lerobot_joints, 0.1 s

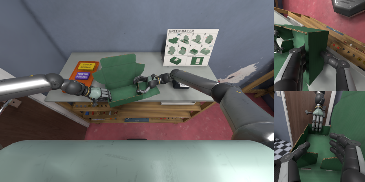R joints 59 31 -87 65 -35 65 107, 524 2 908, -28 96 -7, 94 28 21, 54, tips 0 -35 144, 23 36 146, 0 36 146, -23 38 146. L joints 89 71 -117 120 -34 2 61, 448 204 873, 18 -54 -82, -26 78 -57, 5, tips 0 10 141, 23 -13 146, 0 -13 146, -23 -13 146. Torso joints 752. Base. Head 0 57. Camera 124 1 1466, 54 0 -84, 0 -100 0
{"right_j1.pos": 58.8, "right_j2.pos": 31.2, "right_j3.pos": -86.6, "right_j4.pos": 64.7, "right_j5.pos": -34.8, "right_j6.pos": 64.7, "right_j7.pos": 107.3, "right_grip.pos": 43, "right_thumb_x.pos": 0.0, "right_thumb_y.pos": -35.2, "right_thumb_z.pos": 144.4, "right_index_x.pos": 23.0, "right_index_y.pos": 36.3, "right_index_z.pos": 146.1, "right_middle_x.pos": 0.0, "right_middle_y.pos": 36.4, "right_middle_z.pos": 146.1, "right_ring_x.pos": -23.0, "right_ring_y.pos": 37.7, "right_ring_z.pos": 146.1, "left_j1.pos": 89.4, "left_j2.pos": 70.5, "left_j3.pos": -117.4, "left_j4.pos": 120.2, "left_j5.pos": -34.4, "left_j6.pos": 2.1, "left_j7.pos": 61.5, "left_grip.pos": 4, "left_thumb_x.pos": 0.0, "left_thumb_y.pos": 10.0, "left_thumb_z.pos": 140.8, "left_index_x.pos": 23.0, "left_index_y.pos": -12.7, "left_index_z.pos": 146.1, "left_middle_x.pos": 0.0, "left_middle_y.pos": -12.7, "left_middle_z.pos": 146.0, "left_ring_x.pos": -23.0, "left_ring_y.pos": -12.7, "left_ring_z.pos": 146.1, "t1.pos": 752.3, "forward.pos": 0.0, "left.pos": 0.0, "turn_left.pos": 0.0, "pan.pos": 0.0, "tilt.pos": 56.9}

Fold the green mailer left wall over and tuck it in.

{"right_j1.pos": 58.0, "right_j2.pos": 30.6, "right_j3.pos": -87.1, "right_j4.pos": 63.2, "right_j5.pos": -34.4, "right_j6.pos": 65.7, "right_j7.pos": 106.8, "right_grip.pos": 46, "right_thumb_x.pos": 0.0, "right_thumb_y.pos": -38.8, "right_thumb_z.pos": 144.6, "right_index_x.pos": 23.0, "right_index_y.pos": 36.3, "right_index_z.pos": 146.1, "right_middle_x.pos": 0.0, "right_middle_y.pos": 36.0, "right_middle_z.pos": 146.1, "right_ring_x.pos": -23.0, "right_ring_y.pos": 37.4, "right_ring_z.pos": 146.1, "left_j1.pos": 92.9, "left_j2.pos": 67.0, "left_j3.pos": -118.8, "left_j4.pos": 120.6, "left_j5.pos": -38.5, "left_j6.pos": 0.1, "left_j7.pos": 65.9, "left_grip.pos": 0, "left_thumb_x.pos": 0.0, "left_thumb_y.pos": -8.9, "left_thumb_z.pos": 132.8, "left_index_x.pos": 23.0, "left_index_y.pos": 3.8, "left_index_z.pos": 137.8, "left_middle_x.pos": 0.0, "left_middle_y.pos": 4.3, "left_middle_z.pos": 137.0, "left_ring_x.pos": -23.0, "left_ring_y.pos": 3.0, "left_ring_z.pos": 138.7, "t1.pos": 751.3, "forward.pos": 0.0, "left.pos": 0.2, "turn_left.pos": 0.0, "pan.pos": 0.0, "tilt.pos": 56.9}
